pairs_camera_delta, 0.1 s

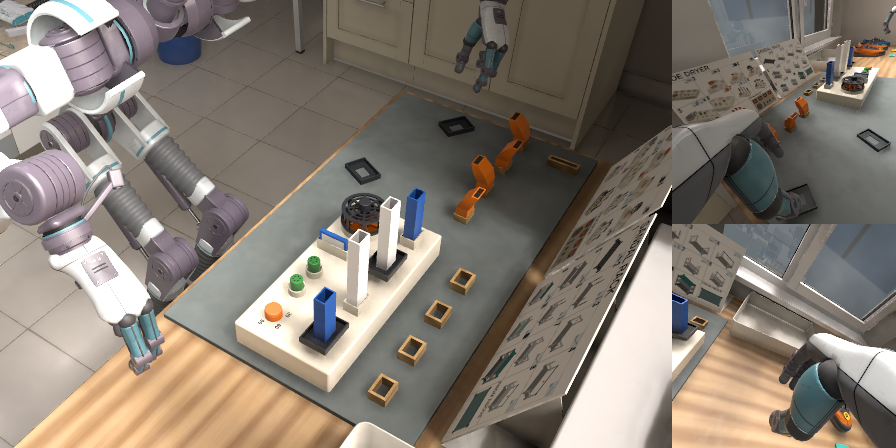R -289 165 1057, -2 73 68, 67 51 -54, 45, tips 22 26 153, 30 90 155, 6 91 155. L 311 -346 1735, -36 77 52, -37 -64 68, 41, tips 22 -16 153, 21 -101 155, 9 -54 93. Base. Camera 1077, 1 -73 -68

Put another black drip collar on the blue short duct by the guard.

R: position x=+0 y=+0 z=+0 grip=+1 thumb thumb_x=+0 thumb_y=+0 thumb_z=+0 index index_x=+0 index_y=+0 index_z=+0 | L: position x=-1 y=+39 z=+36 rotation rx=+0.0 ry=+0.0 rz=-0.1 grip=+1 thumb thumb_x=+0 thumb_y=+0 thumb_z=+0 index index_x=+0 index_y=+0 index_z=+0 middle middle_x=+0 middle_y=+0 middle_z=-1 | base forward=+0 left=+0 turn_left=+0.0
